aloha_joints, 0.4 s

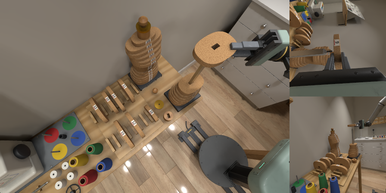R joints 4 17 -11 125 -69 -78 126, 563 74 414, 63 78 0, 0 0 100, 19. Torso joints 542. Base. Camera 505 450 756, 28 -19 -94, -61 -79 -2
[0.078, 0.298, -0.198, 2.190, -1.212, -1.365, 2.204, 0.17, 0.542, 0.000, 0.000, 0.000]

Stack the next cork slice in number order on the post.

[0.087, 0.368, -0.190, 2.214, -1.187, -1.406, 2.118, 0.00, 0.542, 0.000, 0.000, 0.000]
